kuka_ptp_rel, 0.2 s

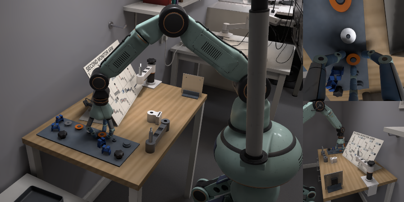R joints -24 40 89 -6 42 158, 483 230 803, 0 0 -100, -64 -77 0, 45, tips 0 -31 147, 27 15 146, -27 15 146. Torso joints 225. Base. Camera -130 1076 1529, 37 -80 -48, -90 -44 5

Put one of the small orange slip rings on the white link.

PTP_REL {A1 0.00, A2 0.07, A3 -0.05, A4 0.00, A5 -0.02, A6 0.01}
GRIP(43.6)
SET_thumb({thumb_x 0.0, thumb_y 2.6, thumb_z 0.0})
SET_index({index_x -2.4, index_y -1.2, index_z 0.0})
SET_middle({middle_x 2.3, middle_y -1.1, middle_z 0.0})
